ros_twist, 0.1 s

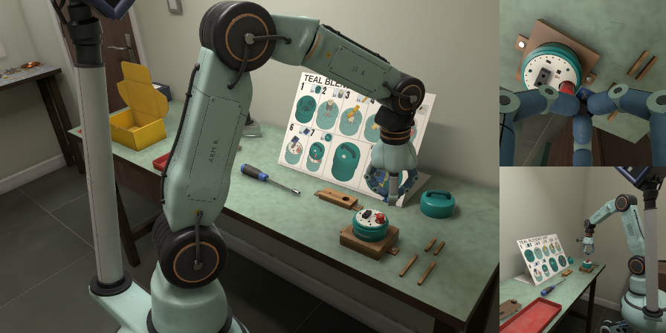R 384 -183 126, 1 0 -100, 0 -100 0, 10, tips 0 -12 131, 12 7 132, -12 7 132. Base. Camera -364 -526 687, 60 63 -50, 68 -73 -10

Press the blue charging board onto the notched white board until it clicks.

twist: {linear: {x: -0.063, y: 0.134, z: -0.027}, angular: {x: -0.05, y: 0.07, z: 0.01}}
gripper: {position: 0.000}
thumb: {thumb_x: 0.000, thumb_y: 0.000, thumb_z: 0.000}
index: {index_x: 0.000, index_y: 0.000, index_z: 0.000}
middle: {middle_x: 0.000, middle_y: 0.000, middle_z: 0.000}
cmd_vel: {linear: {x: 0.000, y: 0.000}, angular: {z: 0.00}}
